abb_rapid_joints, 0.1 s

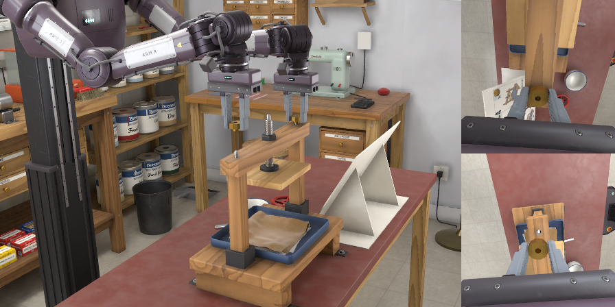R joints 51 -3 -11 58 20 -109 82, 664 -166 1152, 0 0 -100, -100 4 0, 31. L joints 52 -5 3 47 -36 -100 -55, 667 146 1094, 0 0 -100, -100 4 0, 31. Torso joints 942. Base. Camera 1296 -1240 1476, -49 82 -30, 86 51 -4
T_ROB_R: MoveAbsJ [51.0,-3.0,-10.7,57.6,19.8,-109.1,82.5], vmax, fine, tool0;
T_ROB_R: g_MoveTo 30.8;
T_ROB_L: MoveAbsJ [51.6,-5.0,3.0,46.6,-35.7,-99.6,-54.7], vmax, fine, tool0;
T_ROB_L: g_MoveTo 30.9;
Set_torso [941.8];
Set_base [0.0,0.0,0.0];

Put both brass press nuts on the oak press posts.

T_ROB_R: MoveAbsJ [51.0,-3.1,-10.6,57.3,19.8,-108.8,82.5], vmax, fine, tool0;
T_ROB_R: g_MoveTo 0.4;
T_ROB_L: MoveAbsJ [51.6,-5.0,2.8,46.4,-35.7,-99.4,-54.6], vmax, fine, tool0;
T_ROB_L: g_MoveTo 0.0;
Set_base [0.1,0.2,0.0];
